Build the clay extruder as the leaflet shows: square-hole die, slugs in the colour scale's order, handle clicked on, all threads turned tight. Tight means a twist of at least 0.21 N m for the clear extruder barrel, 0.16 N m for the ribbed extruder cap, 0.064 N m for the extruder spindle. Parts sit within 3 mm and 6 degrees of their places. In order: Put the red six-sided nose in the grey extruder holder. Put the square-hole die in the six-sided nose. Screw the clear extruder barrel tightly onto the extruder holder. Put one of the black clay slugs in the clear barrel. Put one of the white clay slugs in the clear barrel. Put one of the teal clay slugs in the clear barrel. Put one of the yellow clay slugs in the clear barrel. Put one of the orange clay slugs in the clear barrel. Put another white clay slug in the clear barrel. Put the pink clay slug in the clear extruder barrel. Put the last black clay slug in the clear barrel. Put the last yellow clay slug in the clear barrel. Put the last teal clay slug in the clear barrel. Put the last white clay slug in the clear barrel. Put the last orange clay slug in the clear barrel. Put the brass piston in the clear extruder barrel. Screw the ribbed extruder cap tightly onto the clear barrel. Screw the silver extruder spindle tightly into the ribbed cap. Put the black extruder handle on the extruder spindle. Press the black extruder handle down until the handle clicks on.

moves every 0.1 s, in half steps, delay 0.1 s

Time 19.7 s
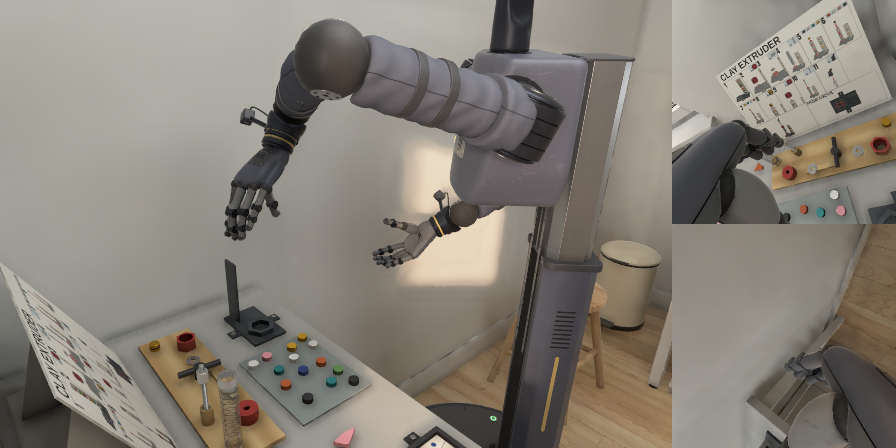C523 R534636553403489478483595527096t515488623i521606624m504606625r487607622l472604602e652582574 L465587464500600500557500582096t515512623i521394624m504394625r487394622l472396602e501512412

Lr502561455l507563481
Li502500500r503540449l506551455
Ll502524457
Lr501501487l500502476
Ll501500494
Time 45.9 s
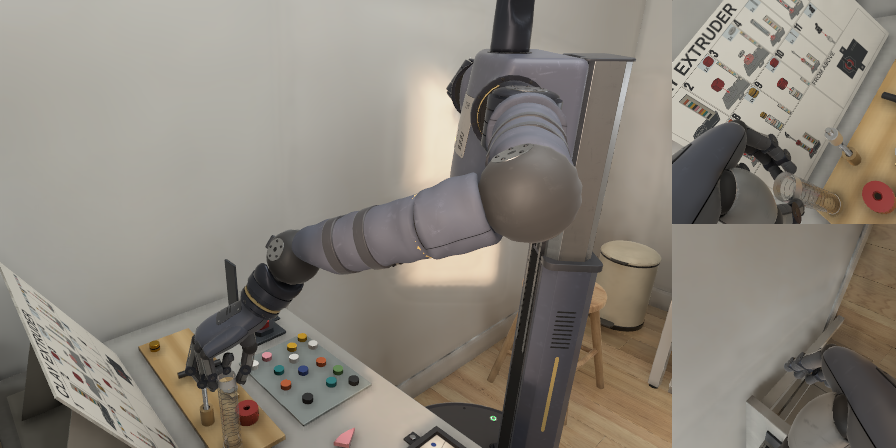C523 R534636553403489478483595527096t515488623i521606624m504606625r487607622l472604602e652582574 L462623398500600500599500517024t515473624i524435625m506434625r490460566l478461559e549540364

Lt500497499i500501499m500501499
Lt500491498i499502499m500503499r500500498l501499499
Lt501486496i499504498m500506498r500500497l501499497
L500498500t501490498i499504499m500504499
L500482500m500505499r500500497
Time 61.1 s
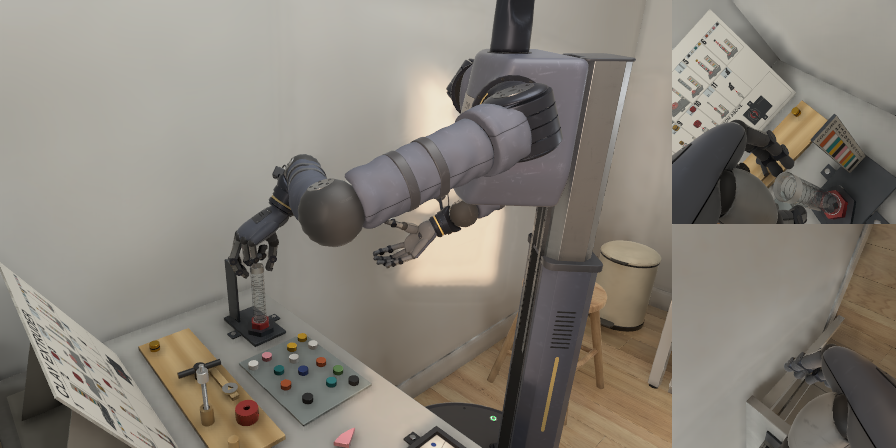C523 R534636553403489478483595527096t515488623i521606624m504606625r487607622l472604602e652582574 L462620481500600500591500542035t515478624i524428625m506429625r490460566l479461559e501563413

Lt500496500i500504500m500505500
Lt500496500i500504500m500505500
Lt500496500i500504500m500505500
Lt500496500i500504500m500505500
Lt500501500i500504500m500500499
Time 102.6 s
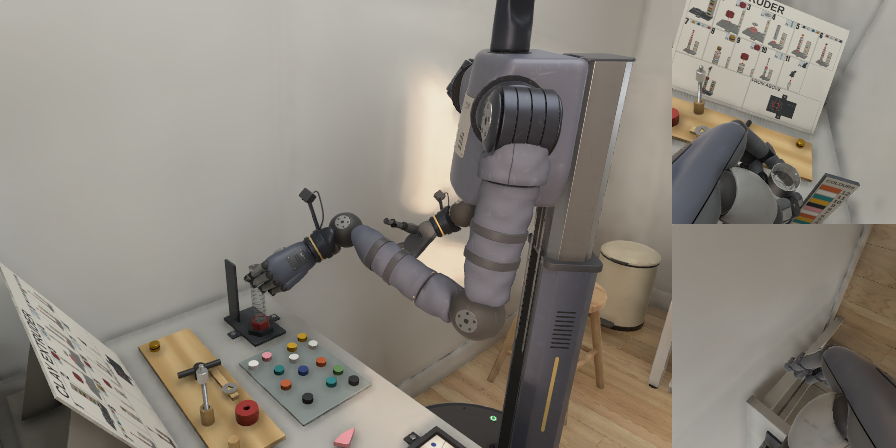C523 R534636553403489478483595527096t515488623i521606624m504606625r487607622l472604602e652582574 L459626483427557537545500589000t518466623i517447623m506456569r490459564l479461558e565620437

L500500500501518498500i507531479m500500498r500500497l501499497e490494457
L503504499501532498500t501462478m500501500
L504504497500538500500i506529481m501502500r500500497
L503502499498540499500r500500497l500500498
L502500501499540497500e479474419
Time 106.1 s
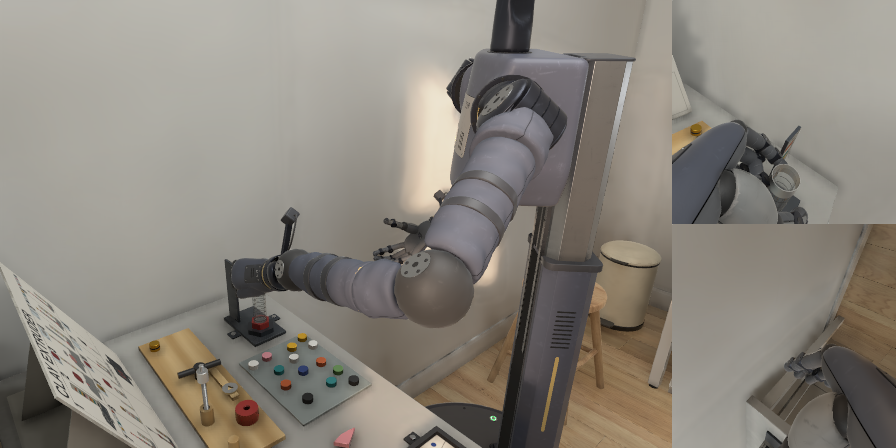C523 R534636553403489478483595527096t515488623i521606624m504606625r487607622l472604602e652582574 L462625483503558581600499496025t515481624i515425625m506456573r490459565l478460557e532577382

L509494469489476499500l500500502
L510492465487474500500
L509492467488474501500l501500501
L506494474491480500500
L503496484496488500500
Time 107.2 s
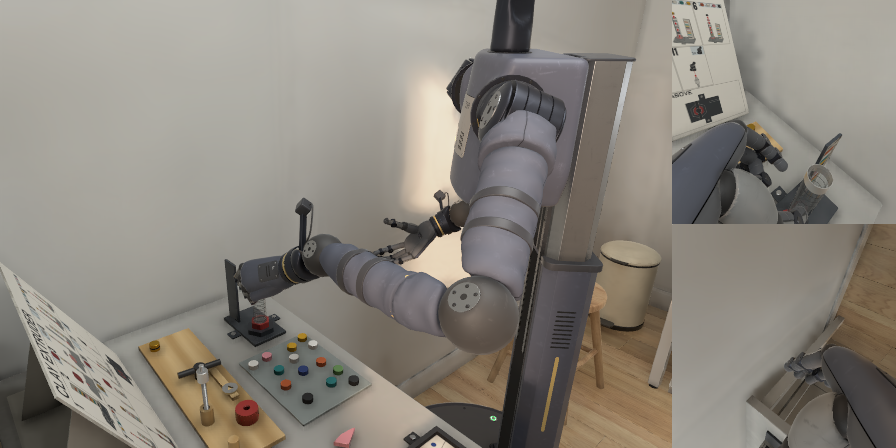C523 R534636553403489478483595527096t515488623i521606624m504606625r487607622l472604602e652582574 L464623472484567573597500522025t515481624i515425625m506457574r490459566l479460559e546584380

L514500476482510500500
L523518462478514500500t501490498i501510498m500500499r500500499l500500499
L529528450473516500500t500499500i500501500m500500501r500501500l500501500
L533532445470516501500t501489498i501511498m500500499r500500499l500500499
L534534443469516500500t500504501i500496501m500500501r500501500l500500501
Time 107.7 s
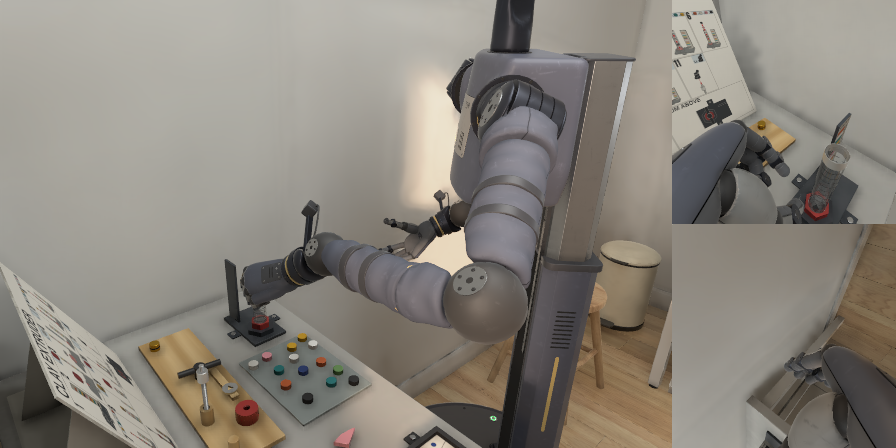C523 R534636553403489478483595527096t515488623i521606624m504606625r487607622l472604602e652582574 L468626464490579561599503512012t515472623i516434624m506457573r490459566l479461559e546576374

L534536443469516500500
L534536443469516500500
L534536443470516499500i499498501
L534536443470518499500
L535536446470518501500r500499500
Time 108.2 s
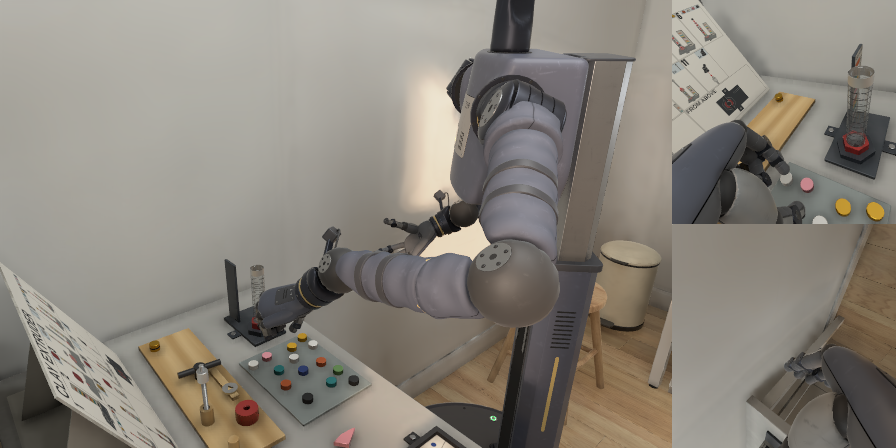C523 R534636553403489478483595527096t515488623i521606624m504606625r487607622l472604602e652582574 L478636448497593537600505496017t515476624i516430625m506457574r490460566l479461560e551566368

L535536446470516501500
L535536446469516500500
L531532449471516500500
L529530454476514499500
L522522464482510500500
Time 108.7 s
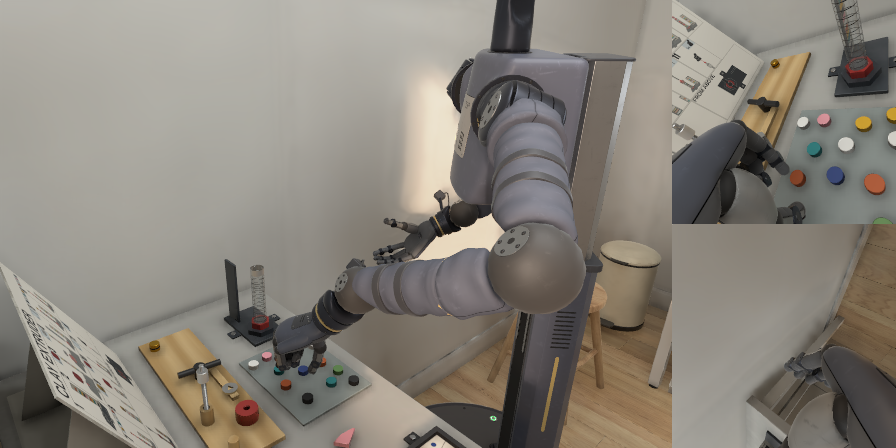C523 R534636553403489478483595527096t515488623i521606624m504606625r487607622l472604602e652582574 L487646432500599510598502479018t515476624i515430626m506457574r490460566l479461560e555560365

L515516478487506500500
L507508490
L502502496
hold
hold
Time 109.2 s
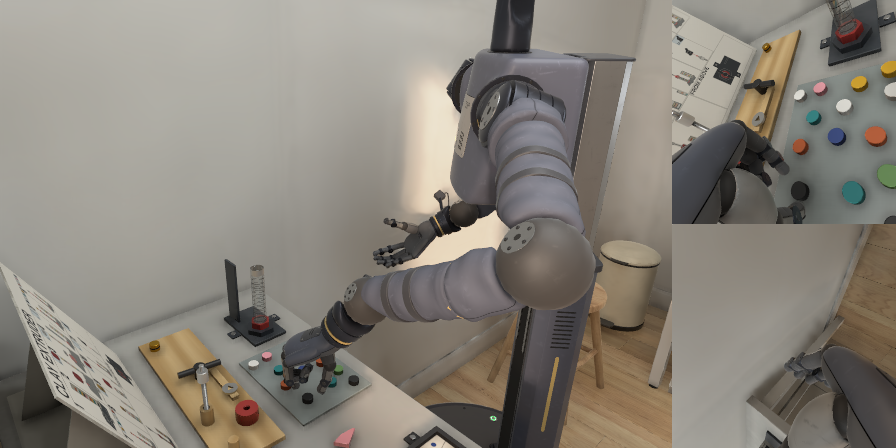C523 R534636553403489478483595527096t515488623i521606624m504606625r487607622l472604602e652582574 L491649426500600500597500474018t515476624i515430626m506457574r490459566l479461560e556559364

L497508501
L497518501
L499520502
L499516502
L500512500
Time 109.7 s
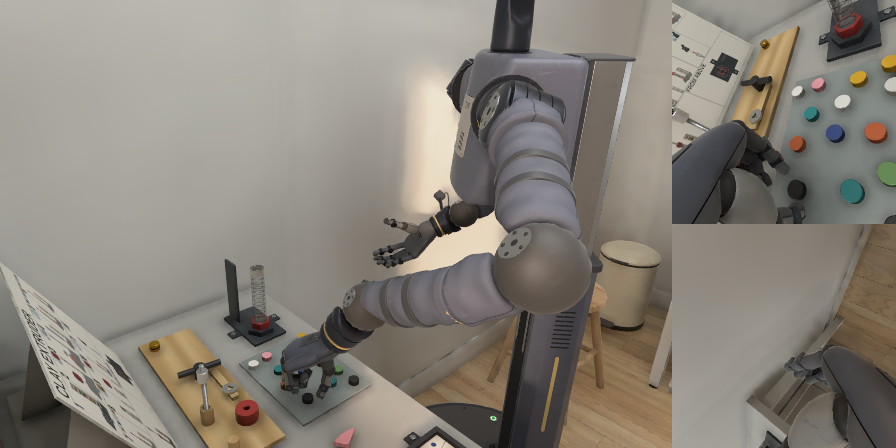C523 R534636553403489478483595527096t515488623i521606624m504606625r487607622l472604602e652582574 L490652426500600500597500474018t515476624i515430626m506457574r490459566l479461560e556561365

L500510500
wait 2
L500500500
hold
Lt500496500i500506499
hold
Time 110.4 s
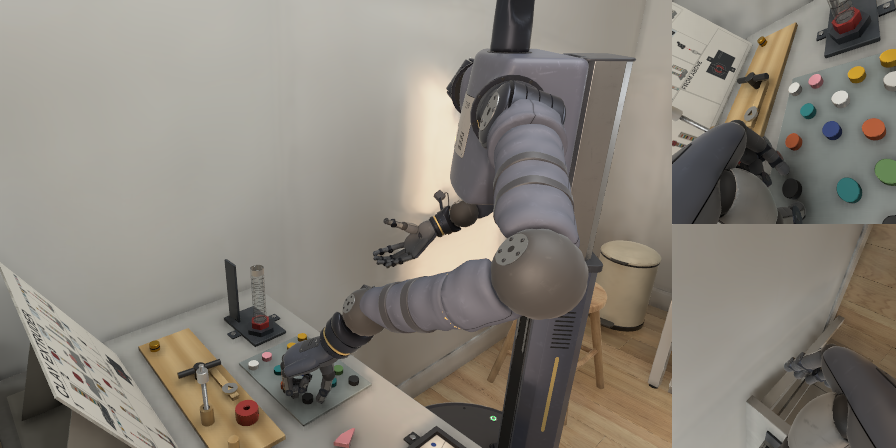C523 R534636553403489478483595527096t515488623i521606624m504606625r487607622l472604602e652582574 L490654426500600500597500474018t515476624i515430626m506457574r490459566l479461560e556562366

Lt500496500i500506500
Lt500496500i501504500
Li501504500
Lt500497500i501505500
Lt500496500
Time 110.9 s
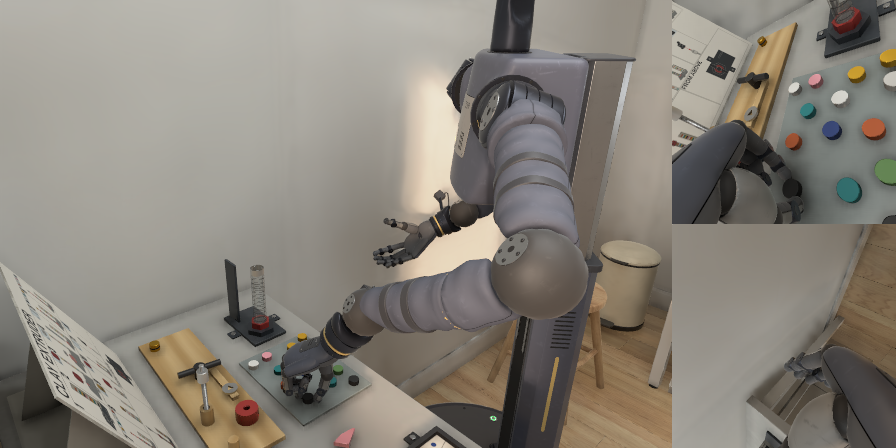C523 R534636553403489478483595527096t515488623i521606624m504606625r487607622l472604602e652582574 L490654426500600500597500474009t515471624i516437625m506457574r490459566l479461560e556563366

Lt500498499i500502499l500500499
Lt500493498i500506498m500500497r500500497l500500497
Lt500494498
L500498500t500492498i501507498m500500497r500500497
L500484500m500500497r500500497l501499498
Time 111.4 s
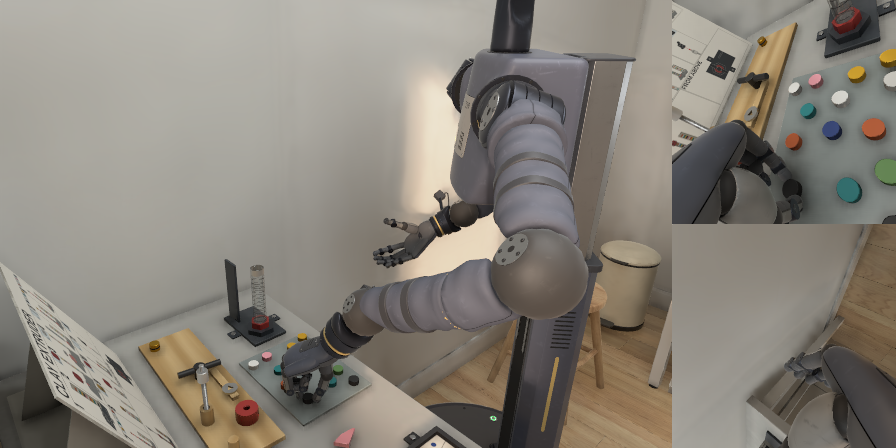C523 R534636553403489478483595527096t515488623i521606624m504606625r487607622l472604602e652582574 L490654426500600500597500474007t515470624i515439625m506457572r490460563l479460557e556562366

L498468504m500500497l501499498
L492448516m500500497r500500497l501499498
L483436534m500500497r500500497l500500498
L472434553
L466436566m500500497r499499498l500500498
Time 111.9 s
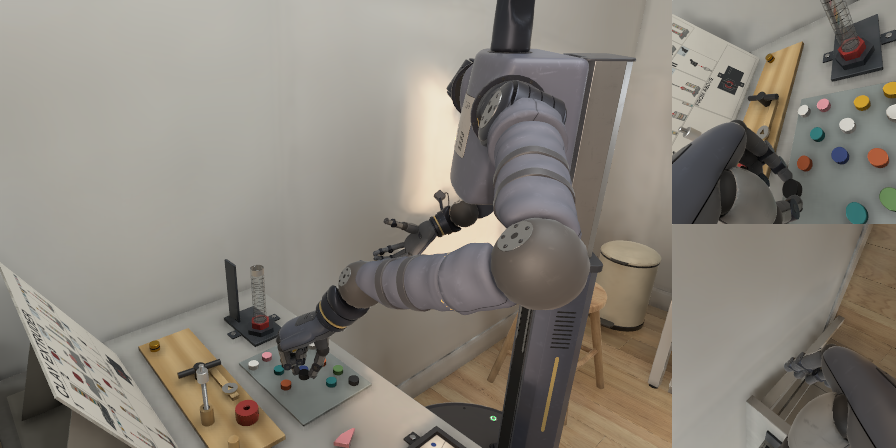C523 R534636553403489478483595527096t515488623i521606624m504606625r487607622l472604602e652582574 L488642431500600500597500474007t515470624i516439625m507456568r490460560l479460554e555559365

L463436571e453528524
L463438571e446530529
L463442573e440534538
L462446575m500499499r500499499l500499499
L460450578
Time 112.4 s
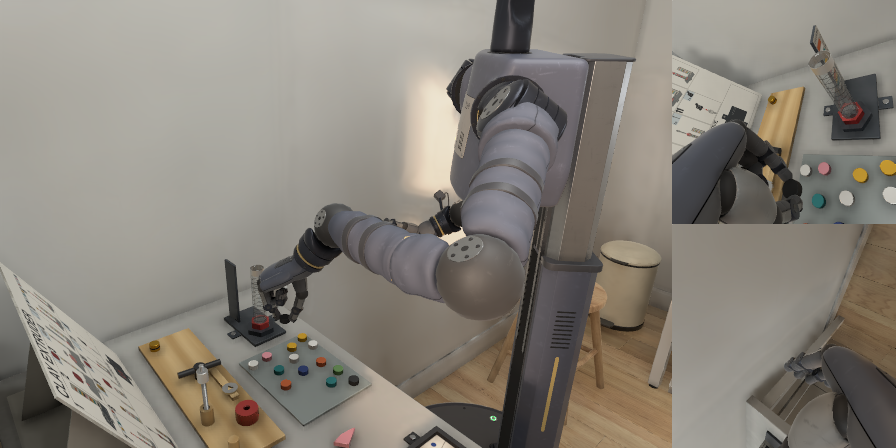C523 R534636553403489478483595527096t515488623i521606624m504606625r487607622l472604602e652582574 L478626450500600500597500474007t515470624i516439625m507456565r490459558l479459553e542567372

L458456582
L456462583
L456466583499500502500
L459470580
L463478571
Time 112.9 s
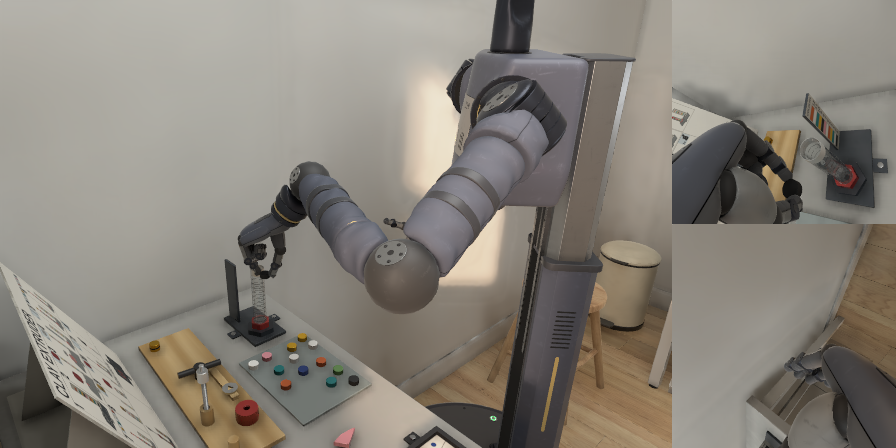C523 R534636553403489478483595527096t515488623i521606624m504606625r487607622l472604602e652582574 L466615472500600500597500474007t515470624i516439625m507455565r490458557l478458552e523576389

L476498546
L489514523
L497514507
L500506500
hold
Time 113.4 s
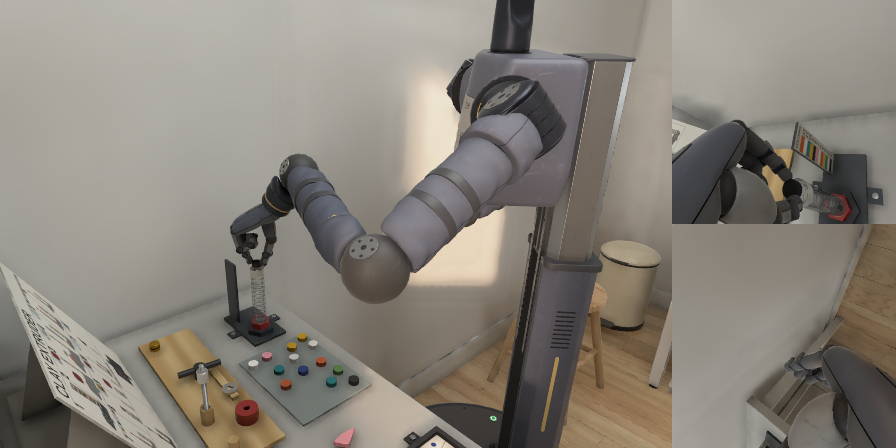C523 R534636553403489478483595527096t515488623i521606624m504606625r487607622l472604602e652582574 L462615481500600500597500474007t515470624i516439625m507455565r490458557l478458552e516579400

hold
L500504500
L500508500
L501508498t502493498e499496497
L500506500
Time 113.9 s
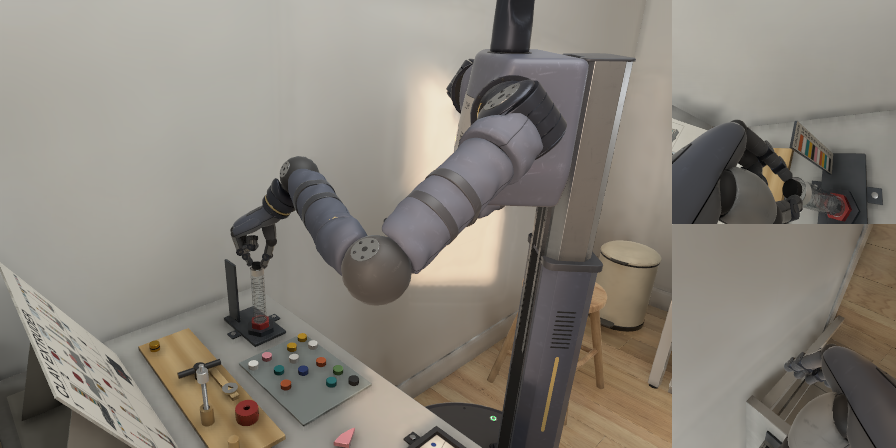C523 R534636553403489478483595527096t515488623i521606624m504606625r487607622l472604602e652582574 L462617481500600500597500474007t515470624i516439625m507455565r490458557l478458552e516579400

L500504500
hold
hold
Lt500495499i501505499
Lt500498500i500502500
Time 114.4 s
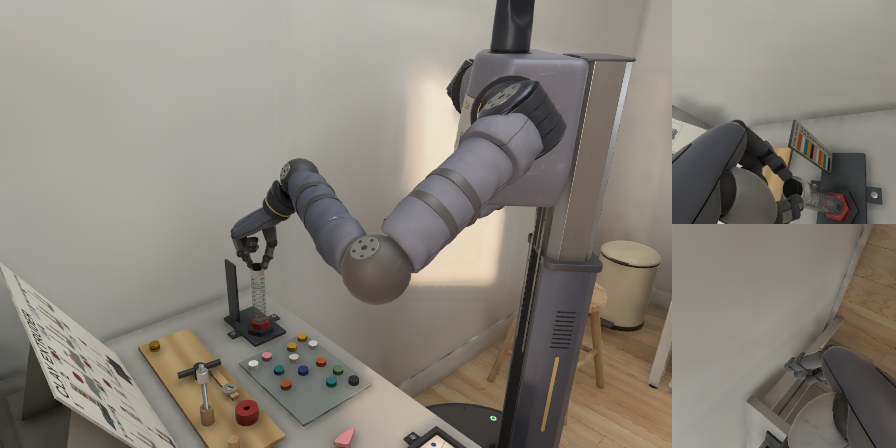C523 R534636553403489478483595527096t515488623i521606624m504606625r487607622l472604602e652582574 L462617481500600500597500474007t516469624i516439625m507455565r490458557l478458552e516579400

L500500500t500501500i500499500
Lt500502500i500498500
Lt500503500i500496500
Lt500504500i500496500
Lt500504500i500493500m500500502r500501504l500501501
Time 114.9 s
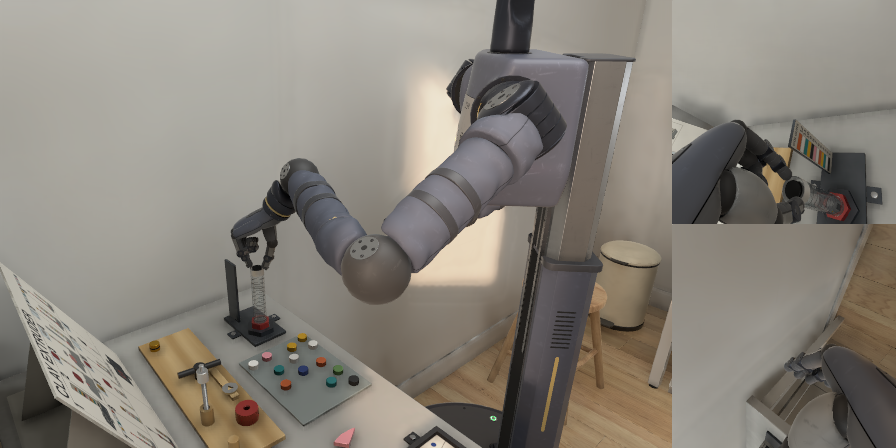C523 R534636553403489478483595527096t515488623i521606624m504606625r487607622l472604602e652582574 L462617481500600500597500474012t516472624i516436625m507455565r490458557l478458552e516579400

Lt499503500i499495500m500503504l501503503
Lm500501508l500501503
L501494498r500500502l500501502
L501486494m500500503r500500502l500500502
L500494478t500501500m499500502r500500502
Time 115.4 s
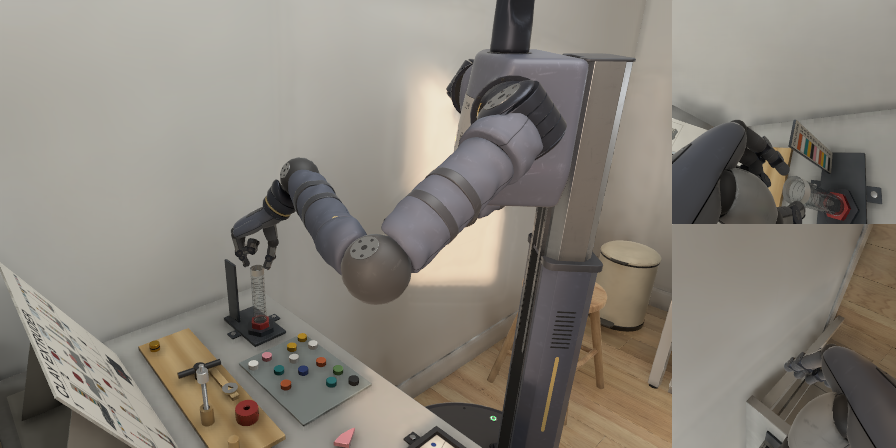C523 R534636553403489478483595527096t515488623i521606624m504606625r487607622l472604602e652582574 L462616481500600500597500474017t515476624i515430626m507457572r490459562l478460555e516579400

L501526452m499500502r500500502
L504556433r500500502l501500502
L504568422r500500502
L503570419
L503570419r500501501l500500502
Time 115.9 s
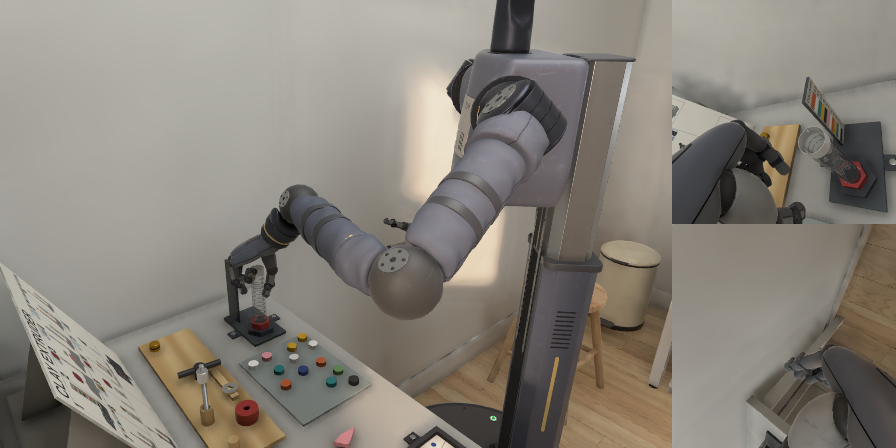C523 R534636553403489478483595527096t515488623i521606624m504606625r487607622l472604602e652582574 L463627465500600500597500474018t515476624i515430626m506457574r490459565l479461558e525578390

L503572426r500501501
L503574439e532494475
L503568457
L501554479
L501534494
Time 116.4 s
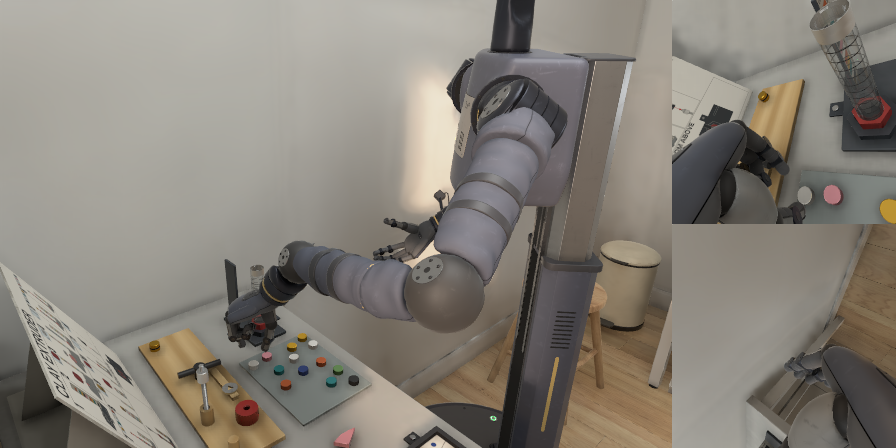C523 R534636553403489478483595527096t515488623i521606624m504606625r487607622l472604602e652582574 L463646449500600500597500474018t515476624i515430626m506457574r490460566l478461559e535577381

L499514502
hold
L500500500
hold
L499504502
L498512504
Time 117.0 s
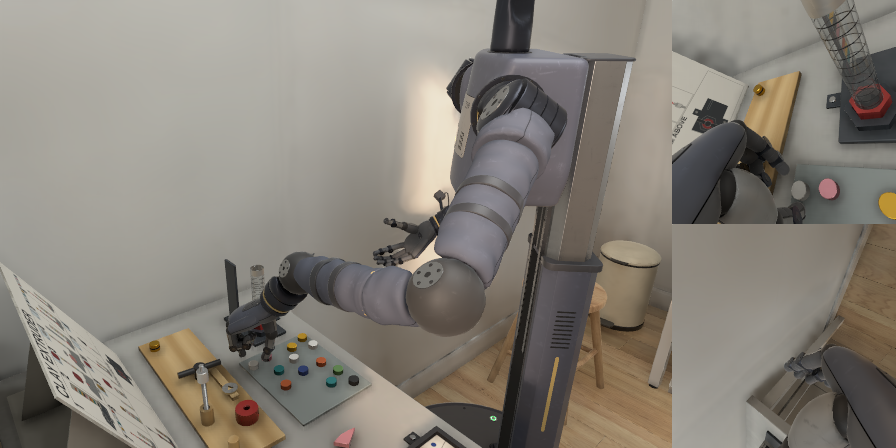C523 R534636553403489478483595527096t515488623i521606624m504606625r487607622l472604602e652582574 L463649449500600500597500474018t515476624i515430626m506457574r490460566l478461559e536579382

L498516504
L499516502
L500514500
L501514498
L500510500
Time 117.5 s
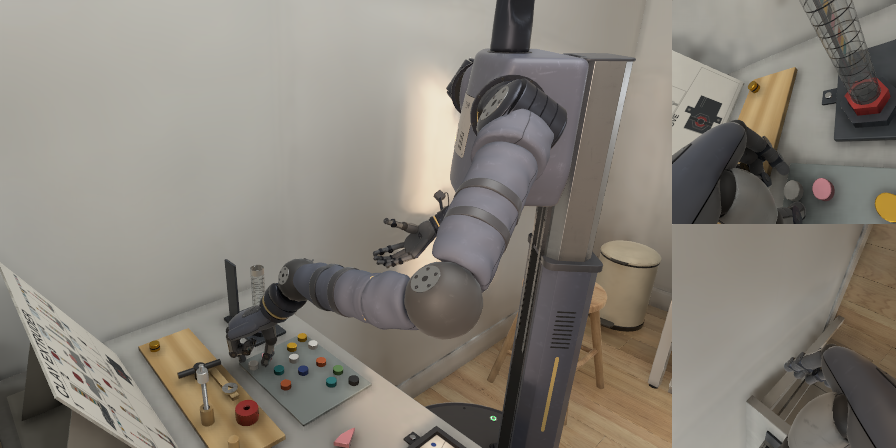C523 R534636553403489478483595527096t515488623i521606624m504606625r487607622l472604602e652582574 L463653449500600500597500474018t515476624i515430626m506457574r490460566l478461559e536581383

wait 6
L500498500
hold
hold
hold
Lt500496500i500506500
hold
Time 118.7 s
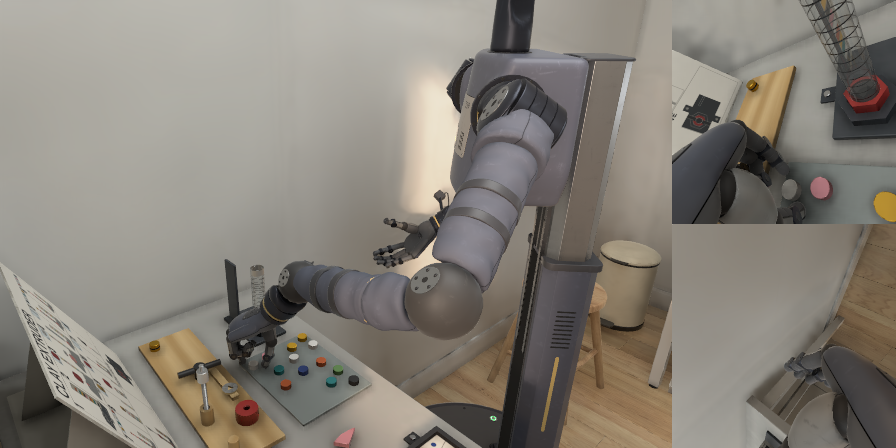C523 R534636553403489478483595527096t515488623i521606624m504606625r487607622l472604602e652582574 L463654449500600500597500474018t515476624i515430626m506457574r490460566l478461559e536581383

Lt500496500i500506500
Lt500496500i501506500
Li501506500
Lt500497500i501506500
Lt500501500i500503499
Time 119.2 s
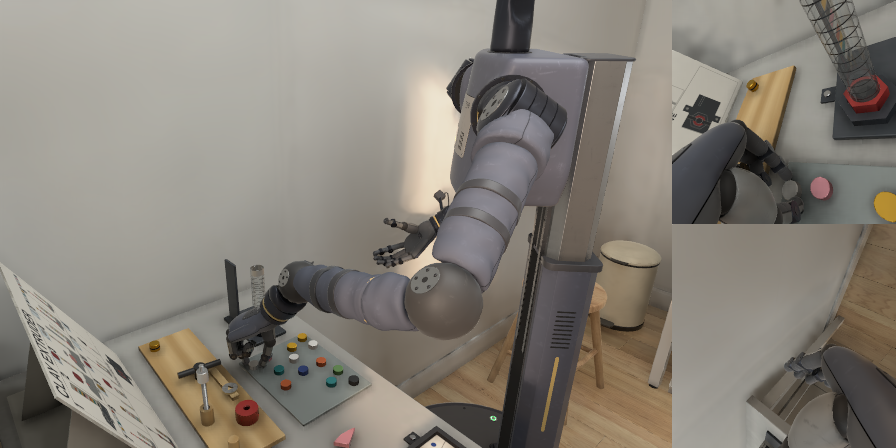C523 R534636553403489478483595527096t515488623i521606624m504606625r487607622l472604602e652582574 L463654449500600500597500474009t515471624i516438626m506457574r490460566l478461559e536581384

Lt500496499i500505498m500500499r500500499l500500499
Lt500494499i500506498m500500497r500500497l501500497
Lt501492498
L500494500m500500497r500500497
L500478500i501506498m500500497r500500497l500500498
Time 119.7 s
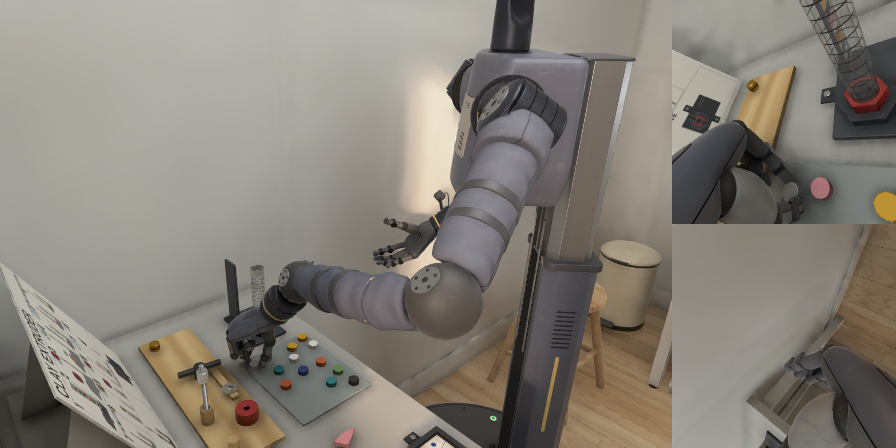C523 R534636553403489478483595527096t515488623i521606624m504606625r487607622l472604602e652582574 L463654449500600500597500474007t515471624i516441625m506457572r490460564l479461557e536581383

L500456500t500493498m500500497l500500498
L499432502t500497500i501504499m500500497r500500497l500500498
L499416511m500500497r500499498l500499498
L500410529t499501502i499498502m500500506r500500505l500500505
L499412544t499500501i499498502r500500506
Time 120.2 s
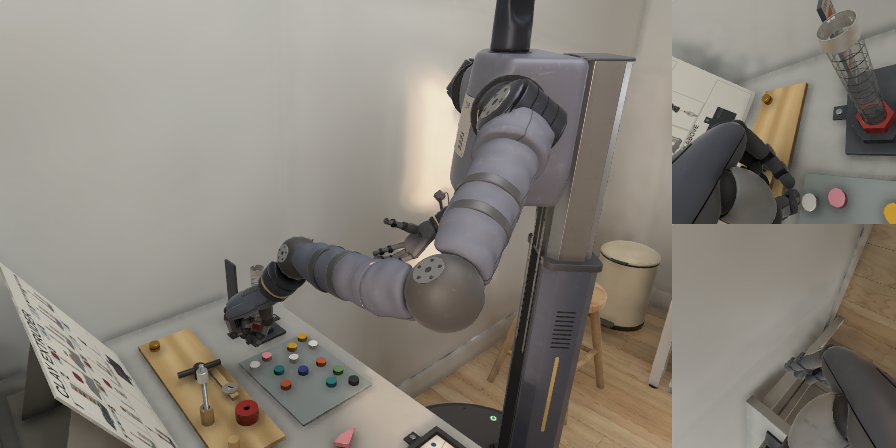C523 R534636553403489478483595527096t515488623i521606624m504606625r487607622l472604602e652582574 L463640450499600500597501474000t516464623i517448623m506456568r490460560l479460554e535576381

L499416557t499498501i499500502e458488522
L498426564t500496500i501504500
L499456544t500496500
Lt500496500
Lt500496500i500501500
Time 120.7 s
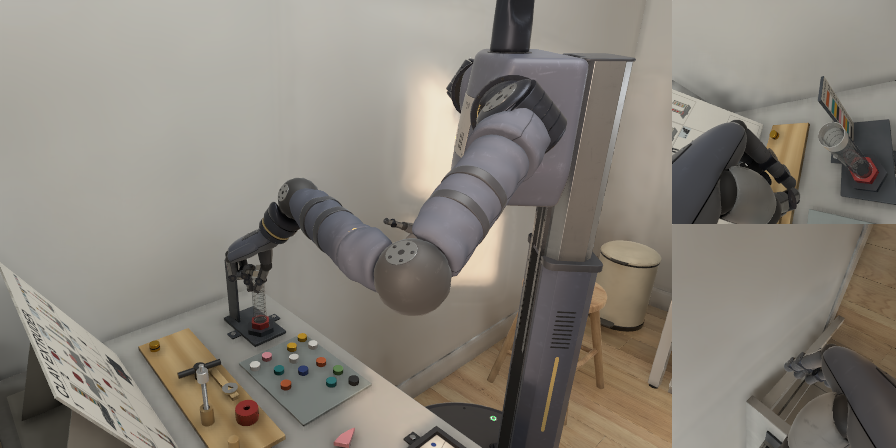C523 R534636554403489478483595527096t515488623i521606624m504606625r487607622l472604602e652582574 L462621464500600500597500474000t515461624i517448626m506456574r490460566l479461560e526574386

L501500498t500499500i499499500
L500498496t500510500i498489500
L502498492t500516500i498482500
L503520479i499483499
L504552464t500509500
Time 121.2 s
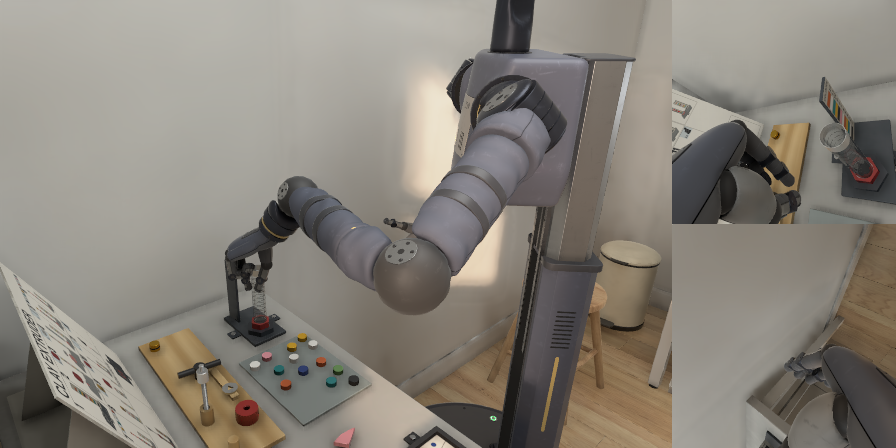C523 R534636553403489478483595527096t515488623i521606624m504606625r487607622l472604602e652582574 L462620463500600500597500474004t515467625i516441626m506456574r490460566l479461560e526574385

L504574451
L506582447
L504582455
L504580469
L502564481
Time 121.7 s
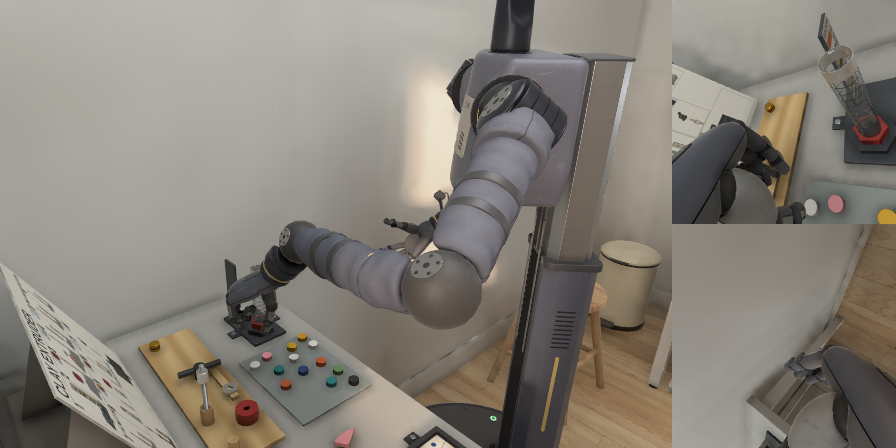C523 R534636553403489478483595527096t515488623i521606624m504606625r487607622l472604602e652582574 L464639451500600500597500474018t515476625i515430625m506456575r490460566l479461560e535576381

L502546492
L499524497
L500510500
hold
hold
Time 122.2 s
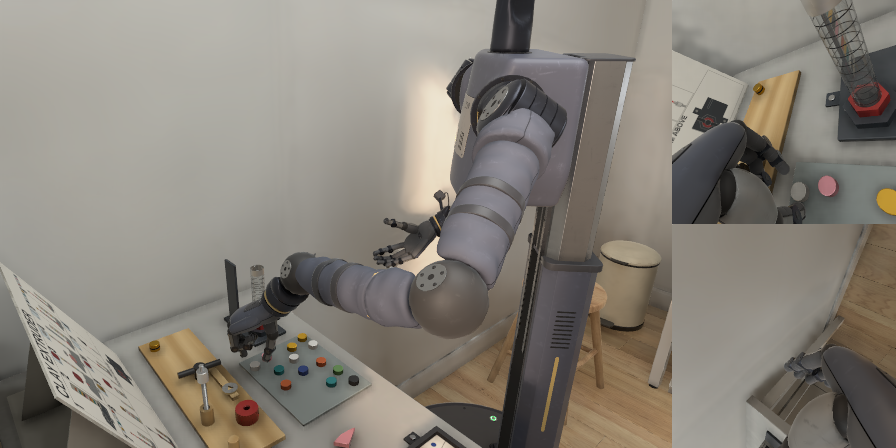C523 R534636553403489478483595527096t515488623i521606624m504606625r487607622l472604602e652582574 L464650449500600500597500474018t515476625i515430625m506456575r490460566l479461560e537580381

L500508500
L500516500
L500516500
L500512500e495498502
L500512500e495498502
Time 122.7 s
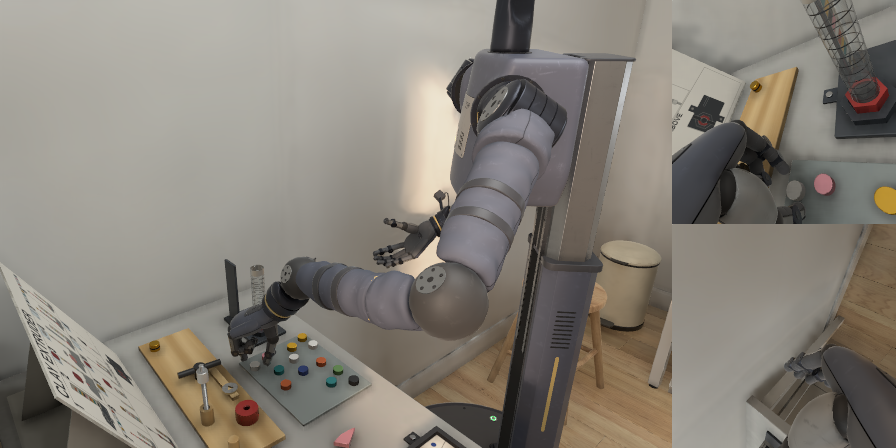C523 R534636553403489478483595527096t515488623i521606624m504606625r487607622l472604602e652582574 L464652449500600500597500474018t515476625i515430625m506456575r490460566l479461560e537581382

L498510499e499502502
hold
hold
hold
Lt500493500i500504500
hold
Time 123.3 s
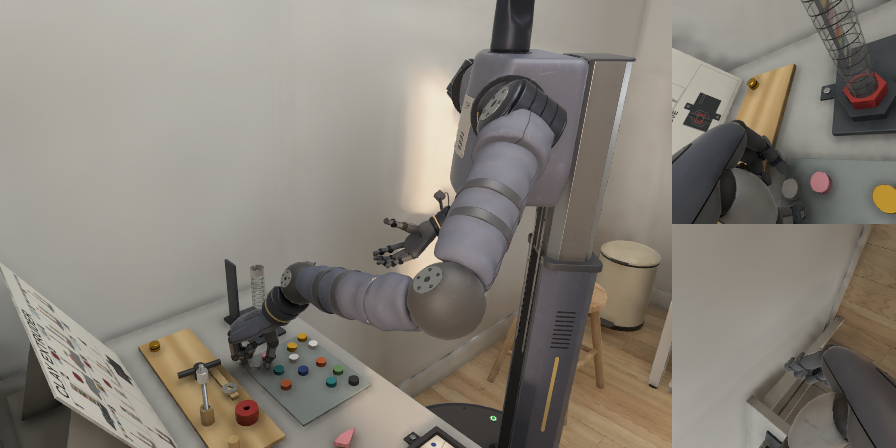C523 R534636553403489478483595527096t515488623i521606624m504606625r487607622l472604602e652582574 L464654449500600500597500474018t515476625i515430625m506456575r490460566l479461560e536581383

hold
Lt500495500i500504500
Lt500495500i500504500
Lt500495500i500504500
Lt500497500i500502500
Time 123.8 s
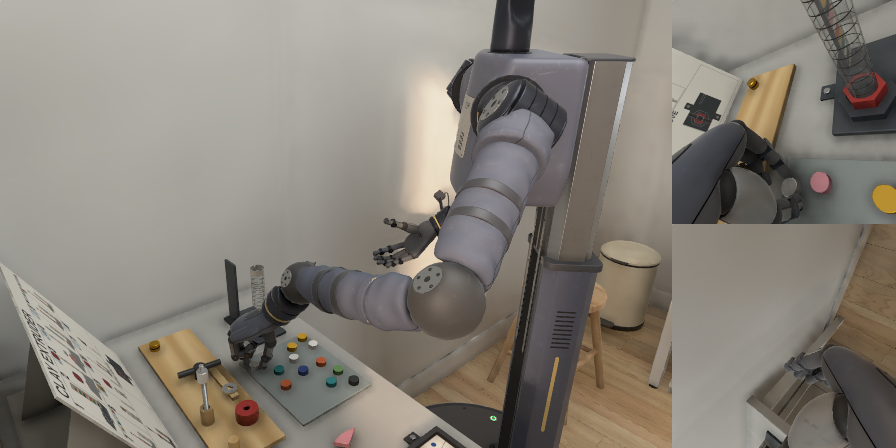C523 R534636553403489478483595527096t515488623i521606624m504606625r487607622l472604602e652582574 L464654449500600500597500474007t515468625i516435625m506456574r490460566l479461560e536581383

Lt500496499i500504499m500500499l500500499
Lt500494498i500506498m500500497r500500497l500500497
Lt501492498i501508498l501500497
L500492500m500500497r500500497
L500476500m500500497r500500497l501499498
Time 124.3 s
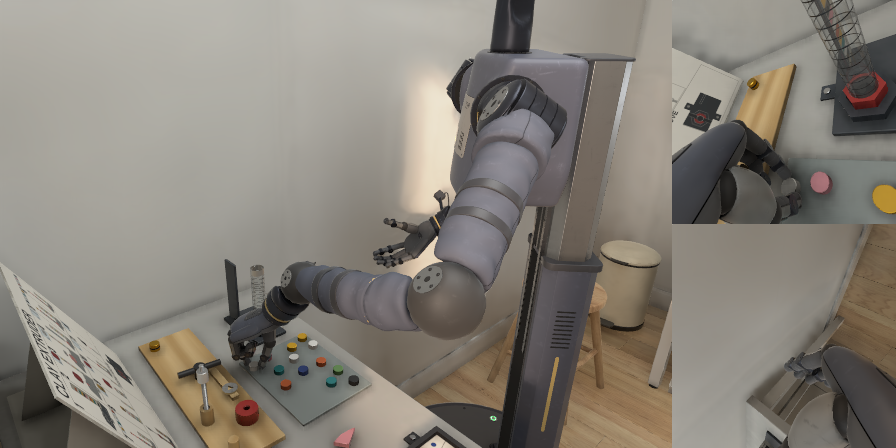C523 R534636553403489478483595527096t515488623i521606624m504606625r487607622l472604602e652582574 L464654449500600500597500474005t515466625i515436625m506456572r490460563l479461557e536581383

L500452500m500500497r500500497l500500498
L501430503m500500497l500500498
L499416515t500492497i500508498m500500497r500499498l500500498
L498410532m500500497r500499498l500499498
L497412547
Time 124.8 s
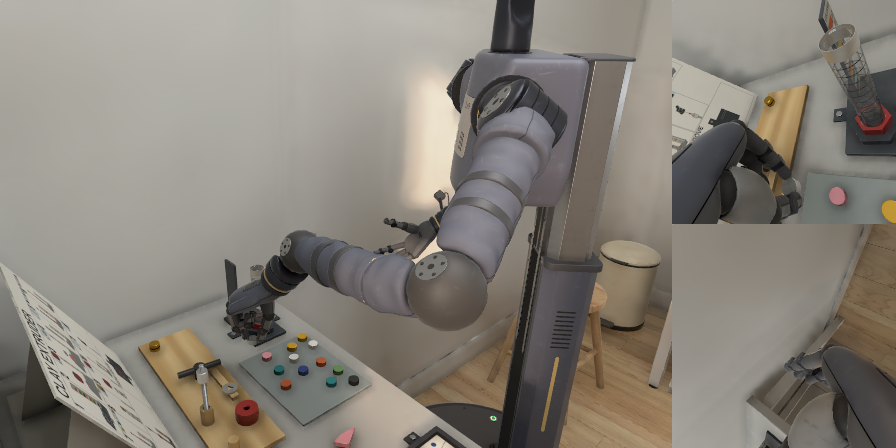C523 R534636553403489478483595527096t515488623i521606624m504606625r487607622l472604602e652582574 L464637451499600500597501474005t515466625i515436625m506456567r490460560l479460554e535576380

L495416560i501508498m500499498r499499498l500499498
L496426569e450498536
L496434578501500498500
L494446581
L496462582
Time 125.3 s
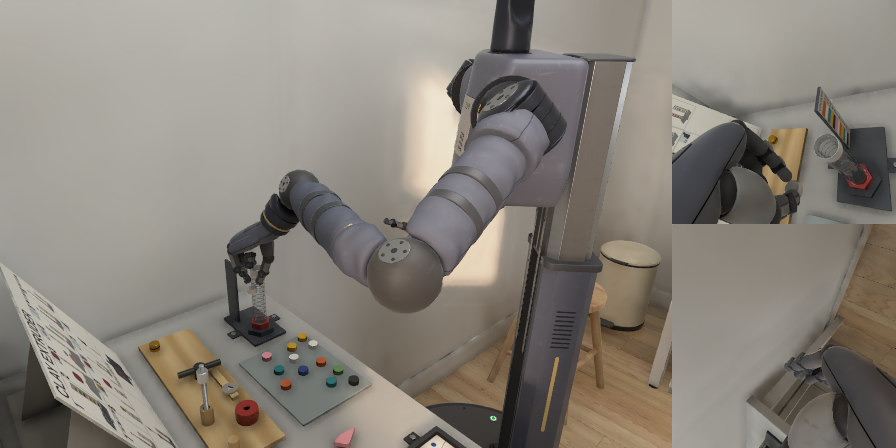C523 R534636553403489478483595527096t515488623i521606624m504606625r487607622l472604602e652582574 L463617469500600500597500474000t515461623i516442624m506455565r490459558l478459552e524575388

L496484567r500499500
L498508541t500505502i500497502m500501509r500501509l501502508
L498518517t500503502i500499502
L500518504t500502502m500501508r500501507
L501512498t500498501i500504500l500500502
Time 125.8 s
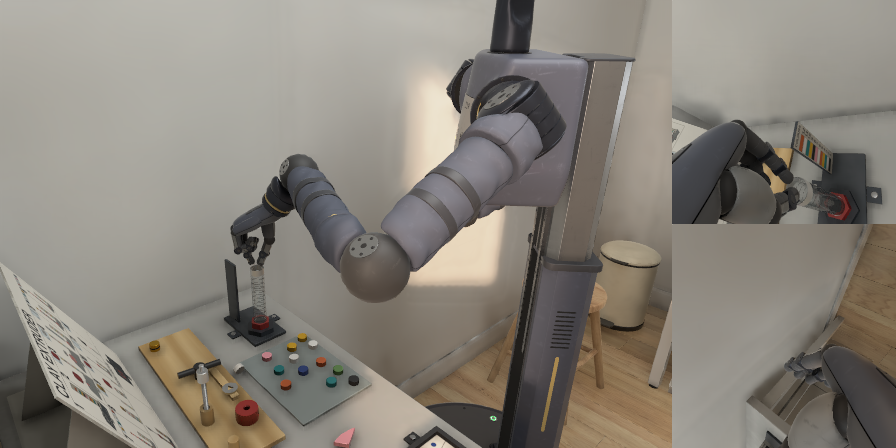C523 R534636553403489478483595527096t515488623i521606624m504606625r487607622l472604602e652582574 L462616481500600500597500474000t515462624i516442626m506456573r490460565l479461559e516578400

L501506498t500497501i500505500
Lt500496500i500505500
Li501505500
Lt500495498i501505498l500500499
L500496496t500498499i500502499
